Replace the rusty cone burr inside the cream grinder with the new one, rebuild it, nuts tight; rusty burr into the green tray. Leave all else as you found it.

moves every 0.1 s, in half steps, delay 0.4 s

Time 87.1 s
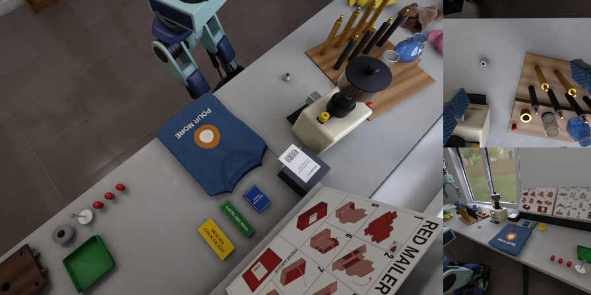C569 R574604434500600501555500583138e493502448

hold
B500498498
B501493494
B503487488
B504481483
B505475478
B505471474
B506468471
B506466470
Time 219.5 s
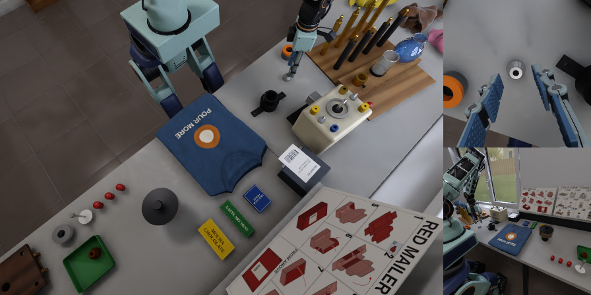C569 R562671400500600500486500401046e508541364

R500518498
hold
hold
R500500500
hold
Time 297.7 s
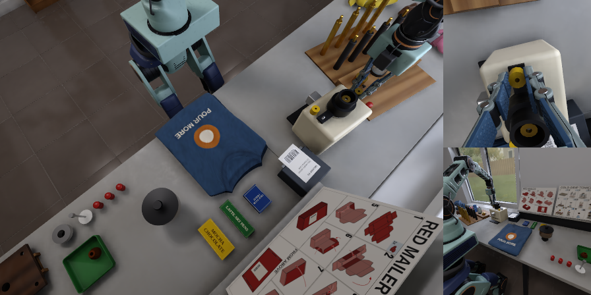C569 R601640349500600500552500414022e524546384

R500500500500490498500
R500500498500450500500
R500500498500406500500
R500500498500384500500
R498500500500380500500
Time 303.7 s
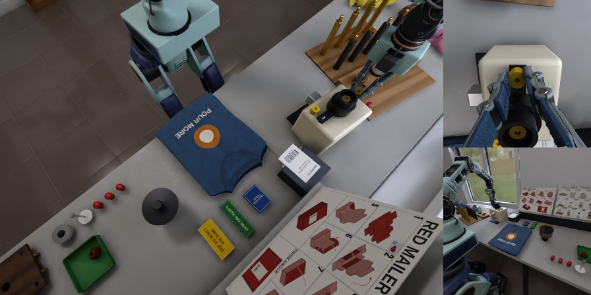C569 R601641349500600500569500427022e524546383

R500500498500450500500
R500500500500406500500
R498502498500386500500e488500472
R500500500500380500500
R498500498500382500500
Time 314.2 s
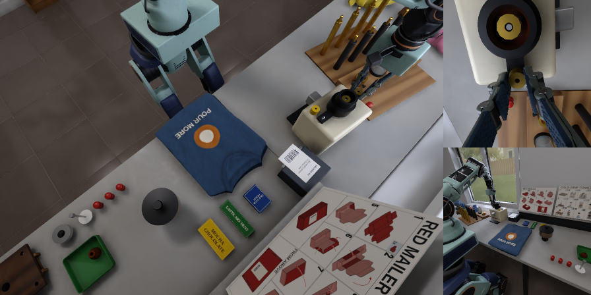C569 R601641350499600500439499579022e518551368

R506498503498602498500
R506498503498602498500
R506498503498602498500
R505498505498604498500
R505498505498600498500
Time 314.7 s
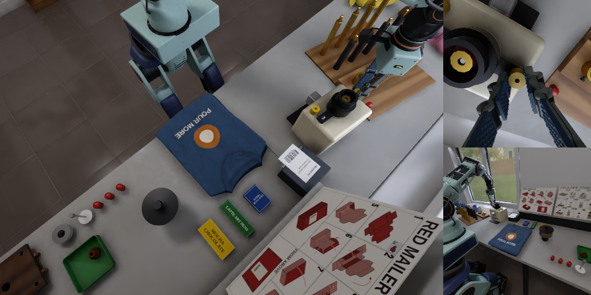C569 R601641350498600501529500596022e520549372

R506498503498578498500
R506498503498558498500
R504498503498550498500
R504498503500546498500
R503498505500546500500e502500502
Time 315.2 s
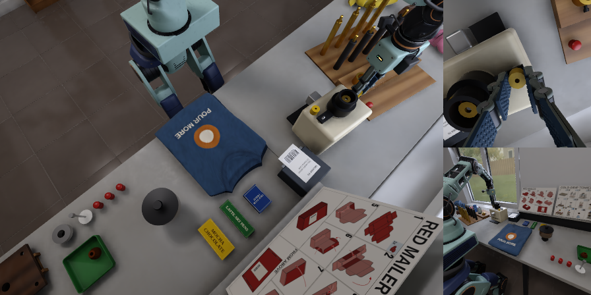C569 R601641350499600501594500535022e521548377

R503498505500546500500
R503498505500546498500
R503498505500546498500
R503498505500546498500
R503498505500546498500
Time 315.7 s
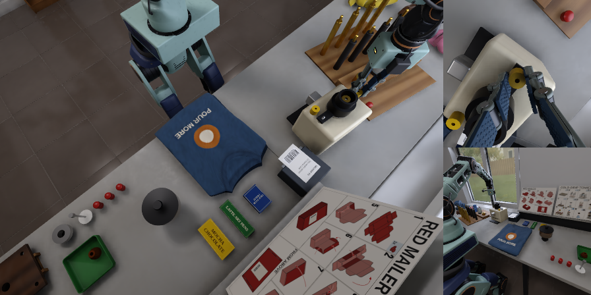C569 R601641350500600500599500489022e522547379

R503498505500546498500
R503498505500546498500
R503498505500546498500
R503498505500544498500
R503498505500536500500
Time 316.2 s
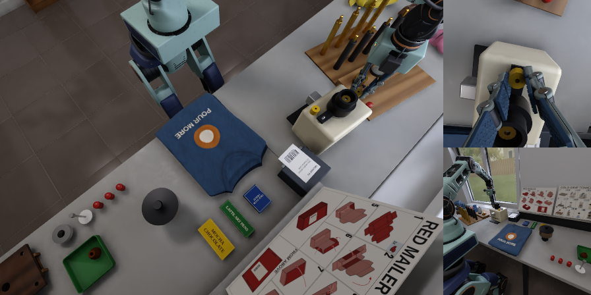C569 R601641350500600500586500449022e523546381

R503498505500526500500
R500500500500496500500
hold
hold
hold
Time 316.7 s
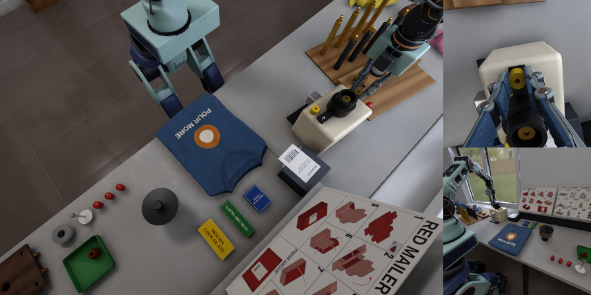C569 R601641350500600500563500422022e524546383

hold
R500500500500496500510
hold
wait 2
R500496500
R500476500
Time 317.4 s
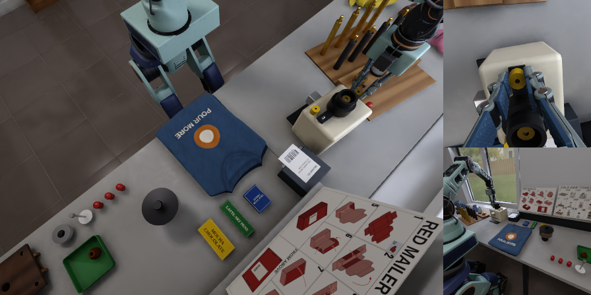C569 R601641350500600500565500424023e524546383

R498458500500490500500
R496454499500452500500
R494462497500416500500
R488468496500398500500
R484470496500396500500
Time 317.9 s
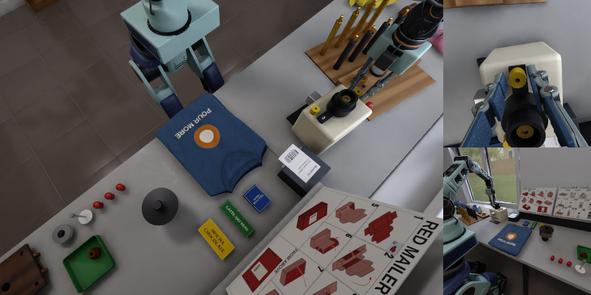C569 R602639350500600500566500425032e523546383

R481472493500396502500
R477478492500396502500
R473482492500396502500
R469484489500394502500
R469488489500394502500e466484471
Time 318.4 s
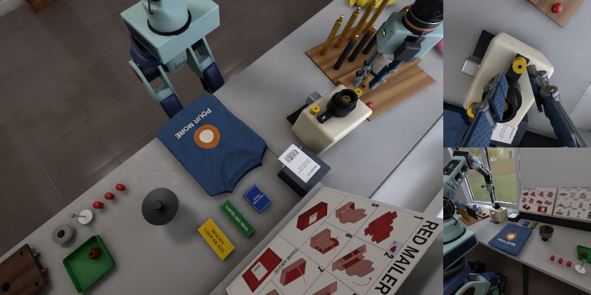C569 R599629349501600500599499489032e518540381

R469492489502398502500e464486470
R467492489502394502500e465486476
R467494489500394500500e465486476
R467498489500394502500
R465500489500396502500
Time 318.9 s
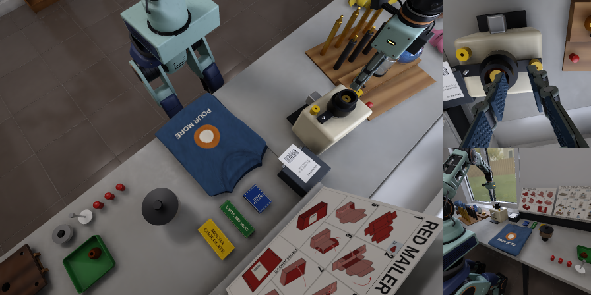C569 R592624347500600499565500576032e510535375

R467504491500396502500
R467504489500394502500
R467506489502396502500
R467508489502396502500
R469512489500394502500e466504469
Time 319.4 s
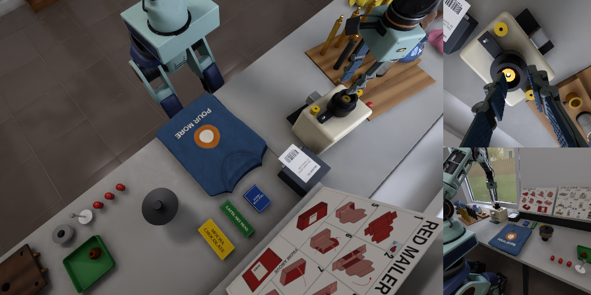C569 R583623344500600500472500596032e501531369

R471514491500396502500e467508467
R471518491500396502500
R475522492500396502500
R483528493502396502500
R489528494502408500500
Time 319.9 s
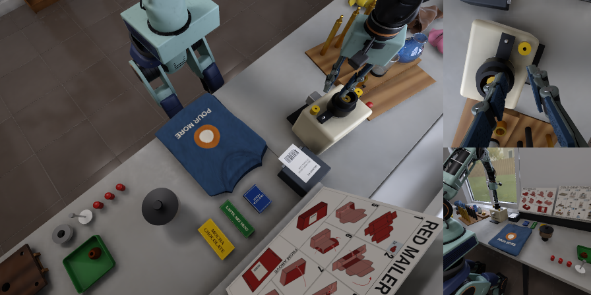C569 R574625341500600500404500528032e492531362

R494518497500444500500
R498504500500482500500
R502500502500498500500
R500500500
R500504500
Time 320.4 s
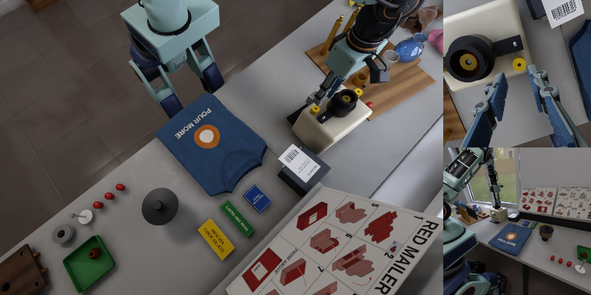C569 R569631339500600500422500438032e486535353

R499522496
R499542494
R499548496
R500546498
R502532500
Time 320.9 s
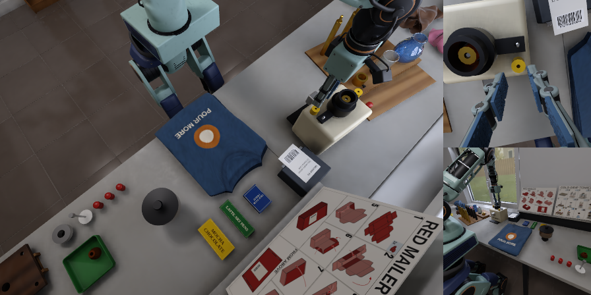C569 R568632339500600500427500432032e485535353

R500518500
R500508500
R500504500
R500502500
hold
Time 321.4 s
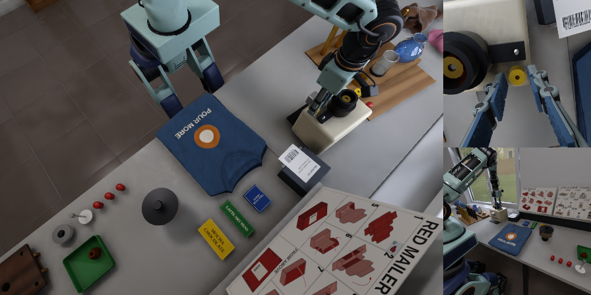C569 R568643338500600500427500432032e487540350

R500500500500500500478
hold
R500500500
hold
hold
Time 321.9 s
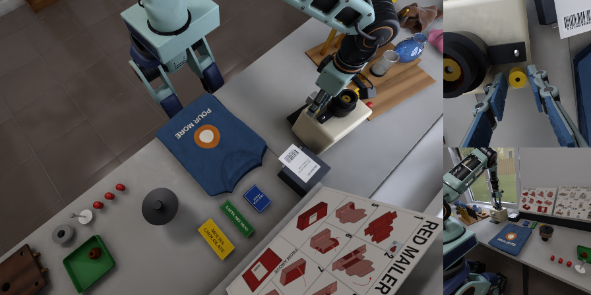C569 R568644338500600500427500432032e488540350

hold
hold
hold
R500496500
R500490498500498500500
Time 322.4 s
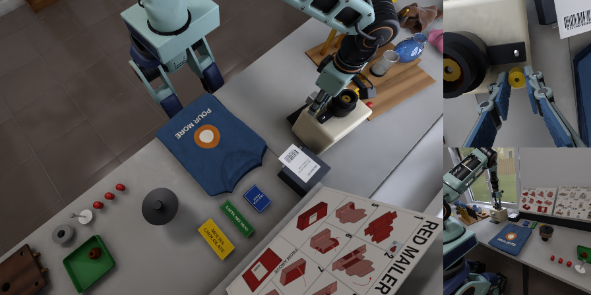C569 R568644338500600500427500432022e488540350

R505470493500484500500
R509450483500470500500
R514438474500460500500e497506493
R519440470500458500500e503512492
R516450472500462502500
R511462479500472502500
R505480491500484500500
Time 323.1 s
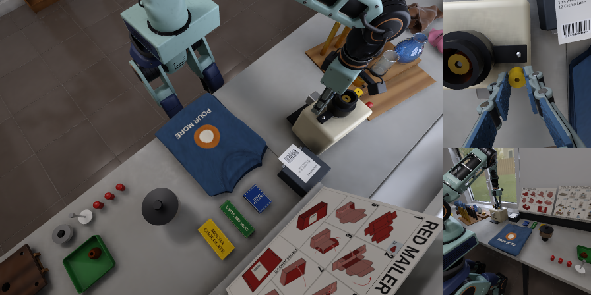C569 R569638336500600500435500424022e487539350

R502494498
hold
hold
hold
hold
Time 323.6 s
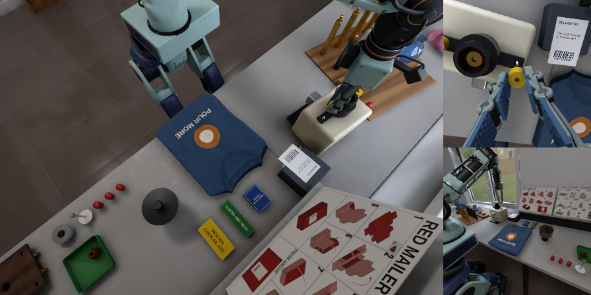C569 R573626330500600500461500408022e488541349

hold
R500518498
R500536498
R500544500
R500542500
R500530500
R500518498
hold
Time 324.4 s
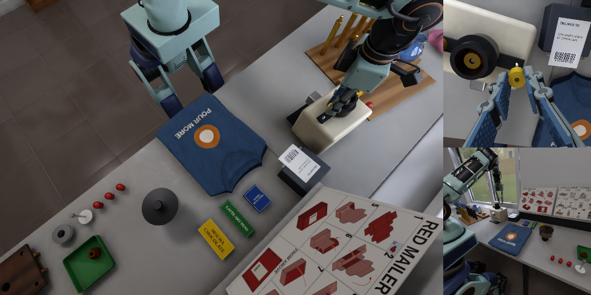C569 R573630330500600500461500408022e488543348

hold
hold
R500502502
R500506502
R500510500
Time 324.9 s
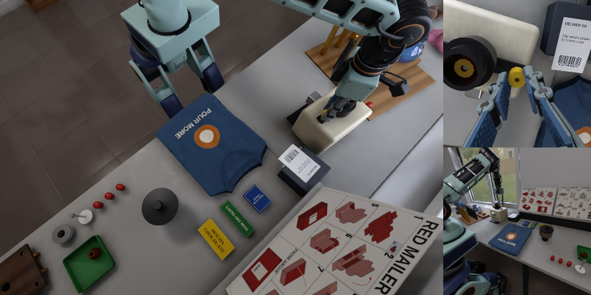C569 R573637330500600500461500408022e489545347

R500510500
R500510500
R500510500
R500510500
R500510500
R502510500
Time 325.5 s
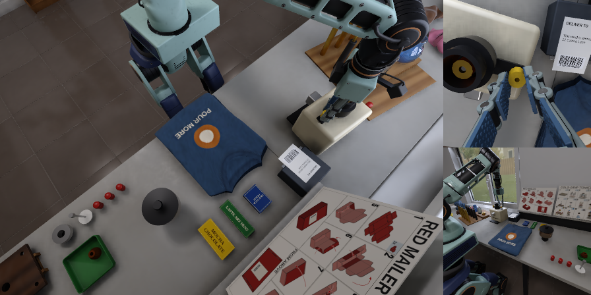C569 R573638330500600500461500408022e489546347

R502516500
R502502500
hold
hold
hold
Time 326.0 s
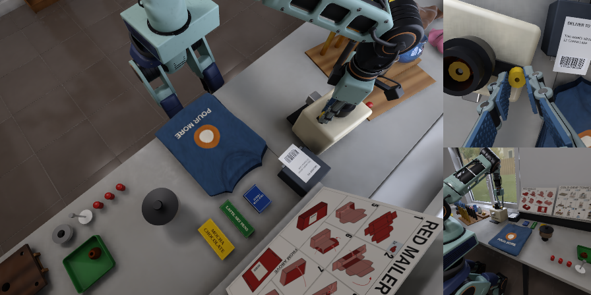C569 R573640330500600500461500408022e489546346

hold
hold
R502502500498550500500
R502502502498600500500
R502502502498616498500
R502502502498618498500
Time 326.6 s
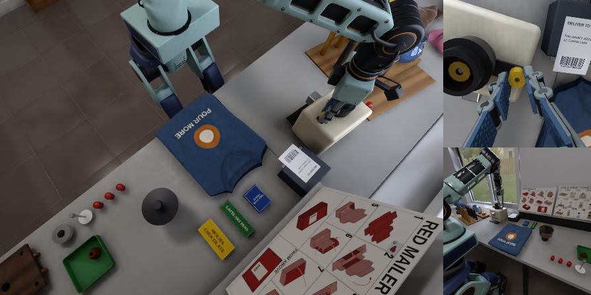C569 R573640330500600500461500408022e489546347

R502502502500620500500
R502502502500618500500
R502502502500618498500e513484520
R504502503500616498500
R504502503500620498500
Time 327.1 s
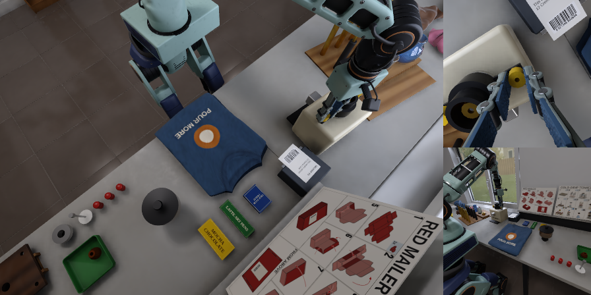C569 R573640330500600500403500476022e492541351

R503502505500620498500
R503502505498620498500
R503502505498620498500
R503502505500616498500
R503502505500620498500
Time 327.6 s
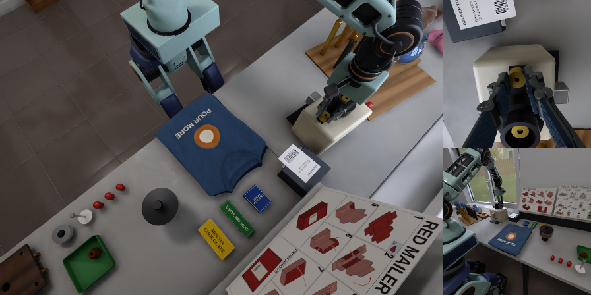C569 R573640330499600500436499577022e496537358

R503502507498620498500
R503502507498620498500e512492524
R503502507500618498500
R503502507500616498500
R505502507500616498500
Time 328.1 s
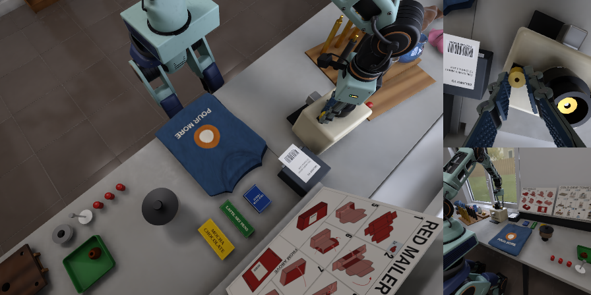C569 R573640330499600500541500591022e501534365

R505502507500616498500
R505502509500618498500
R505502509500618498500
R505502509500618498500
R505502509500610498510
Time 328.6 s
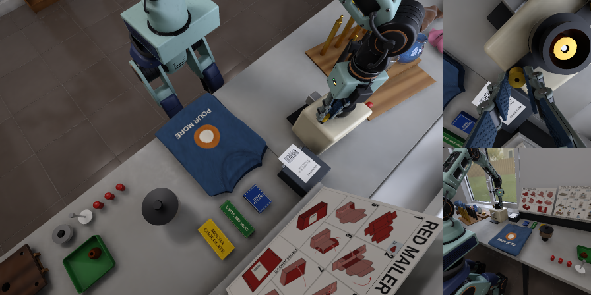C569 R572640329500600500600500503022e505532372

R505502509500570498500
hold
hold
R498500498500492500500
R500500498500450500500
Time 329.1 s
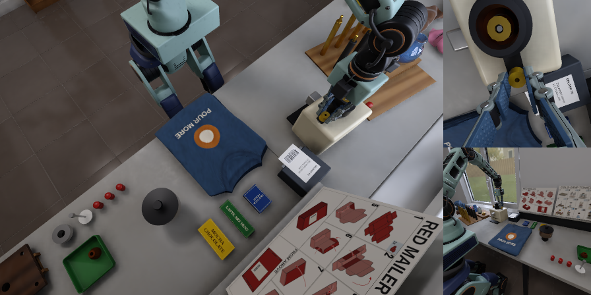C569 R572640329499600500557500418023e510533379

R500500498500406500500
R498500500500386500500
R498500500500382500500
R500500500500380500500e479500468
R500500498500382500500
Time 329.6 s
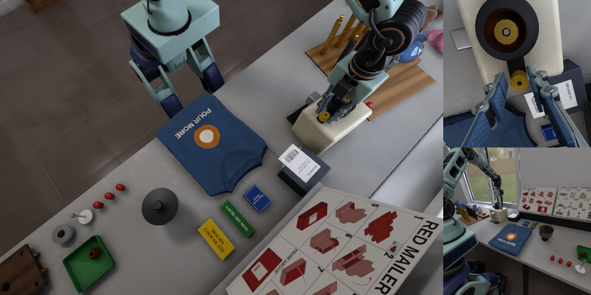C569 R573641330500600500569500428032e510532379

R500500498500380500500
R500500500500384502500
R500500500500384502500
R495502507502382502500
R488502514502380502500
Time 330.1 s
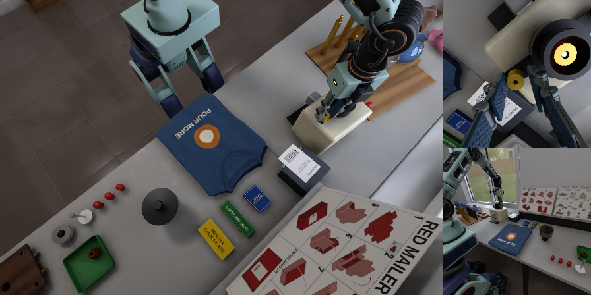C569 R573641330500600500595500531032e505532372

R493500507500380500500
R500500498500382502500e481514469
R500502498500382502500
R500500498500380500500
R500500500500382502500
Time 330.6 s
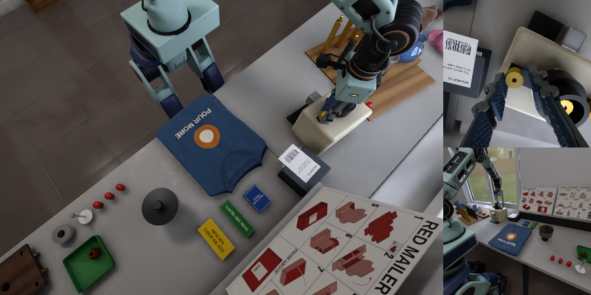C569 R573640331500600500515500599032e501534365

R500500500500384502500
R500500500500380502500
R498502498500380502500
R500500498502382500500
R500500500502384500500e482522471
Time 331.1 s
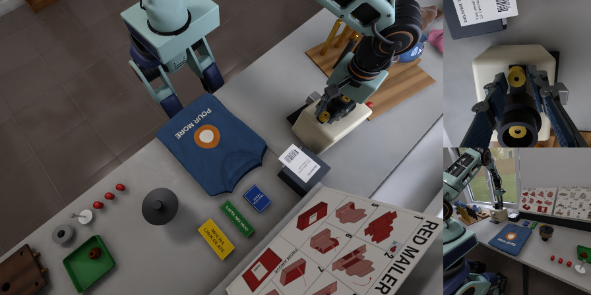C569 R573641330500600500418500557032e496537358

R498500500500390500500
R500502500500430500500
R500500500500474500500
R500500500
hold
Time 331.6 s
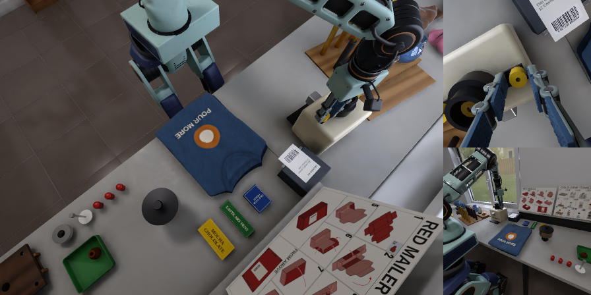C569 R573641330500600500412500452032e492542351

R502500500500500500478
hold
hold
hold
hold
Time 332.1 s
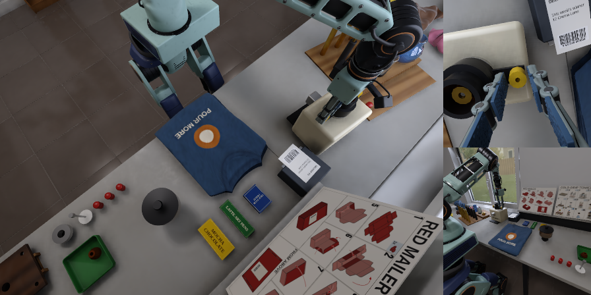C569 R573641330500600500425500434032e491544349

hold
R502500502500508500500
R502500502500550500500
R502500502500596500500
R501500504500614498500
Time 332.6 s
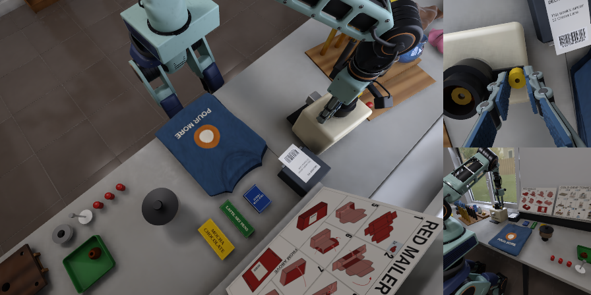C569 R573641330500600500425500434022e491544349

R501500504500620498500
R501500504500620498500e513484522
R503500505500620498500
R503500505500620498500
R503500505500618498500
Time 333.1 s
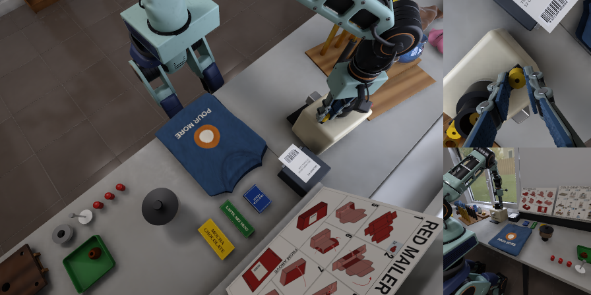C569 R573641330500600500400500497022e493541353

R503500505500618498500
R505500505500618498500
R505500505498618498500
R505500505498620498500
R505500505498620498500
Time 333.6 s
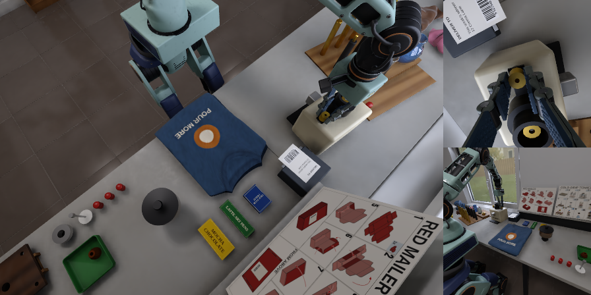C569 R572641330499600500455499589022e497537359

R505500505500618498500
R505500505500618498500e513492522
R505500507498620498500
R505500507498620498500
R505500507500620498500
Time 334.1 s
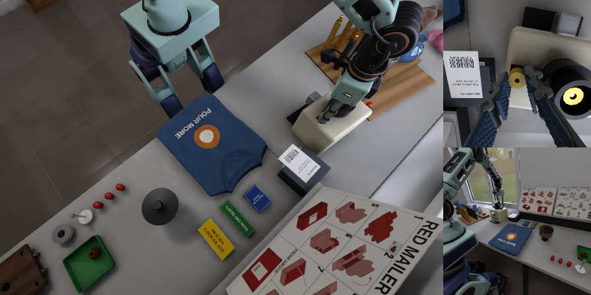C569 R572641330499600500560500580022e502534367

R505500507500620498500
R505500507500620498500
R505500507500618498500
R505500507500612498510
R505500509500572498500
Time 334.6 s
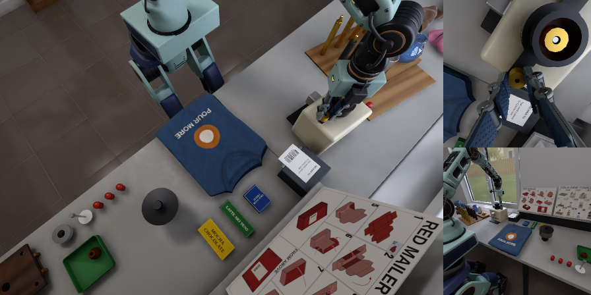C569 R572641330500600500600500493022e506532373

R503500507500526498500
hold
R498500498500492500500
R498500500500450500500
R498500500500406500500
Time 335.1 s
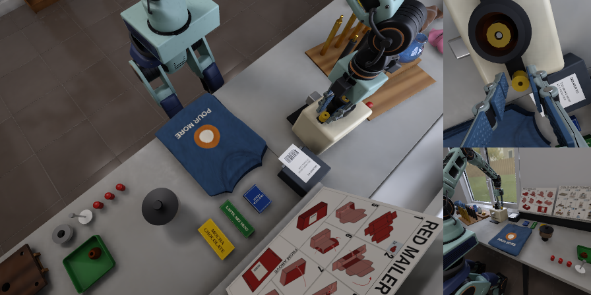C569 R573641331500600500549500413032e511532380

R498500498500386500500e478500470
R500500498500384502500
R500500498500382502500
R500500500500380500500
R500500500500382500500
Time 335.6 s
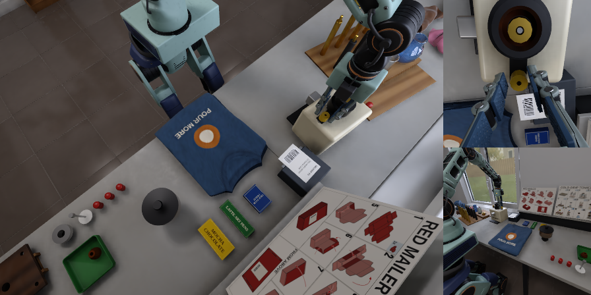C569 R573641330500600500583500445032e509532378

R500500500500380500500
R500500500500380502500
R497502508502380502500e481508469
R488502512501380504500e479508468
R493500505500380500500
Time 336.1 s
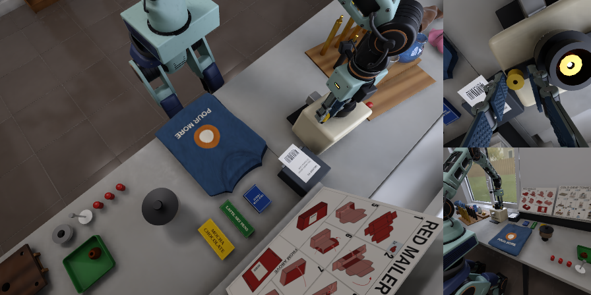C569 R573641330500600500587500550032e504532371

R500500500500382500500
R500502498500380502500
R500500498500382502500
R500500500502382502500
R500500500502382500500
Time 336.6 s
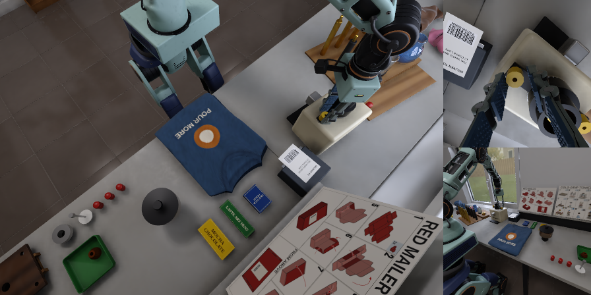C569 R573641330500600500492500600032e499535363

R500500498500384500500e480518471
R498502500500382502500
R500502500500384502500
R500500500500382500500
R500500498500390500500
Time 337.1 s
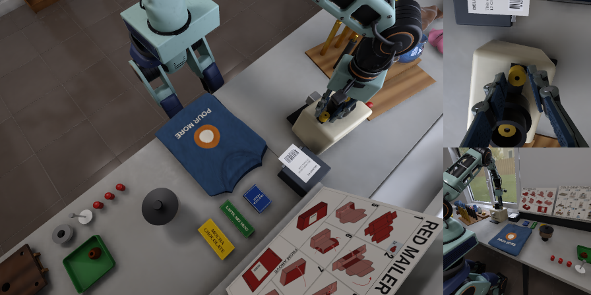C569 R573641330500600500407500536032e495538356

R498500498500430500500
hold
hold
hold
R500500500500500500478
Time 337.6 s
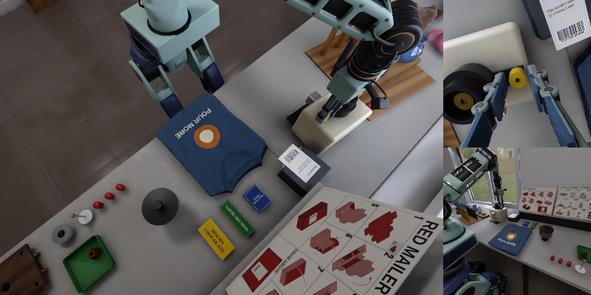C569 R573641330500600500422500438032e491543350

hold
hold
hold
hold
hold
R502500502500528500500
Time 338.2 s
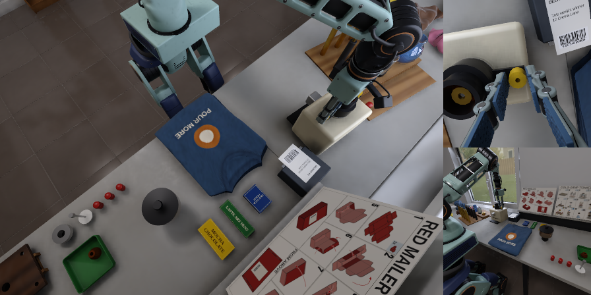C569 R573641330500600500425500434024e491543349

R502500502500574500500
R502500502500608500500e511486518
R502500502500616498500
R501500504500616498500
R503500505500616498500
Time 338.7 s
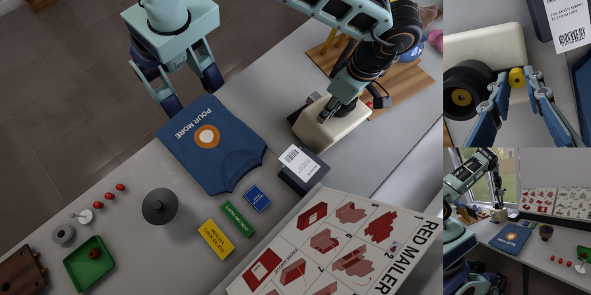C569 R573641330500600500420500440022e491543350

R503500505500618498500
R503500505500618498500
R503500505500618498500
R503500505500620498500
R503500505498618498500
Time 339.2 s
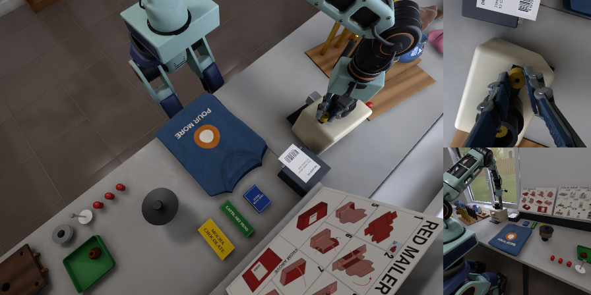C569 R573641330499600500409499542022e495539356

R503500505498618498500
R505500505498618498500
R505500505498616498500e512492524
R505500507498620498500
R505500507500620498500
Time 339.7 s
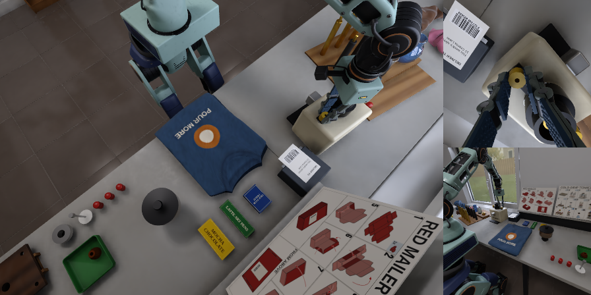C569 R572641330499600500498500600022e500535363

R505500507500618498500
R505500507500616498500
R505500507500618498500
R505500507500618498500
R505500507500618498500
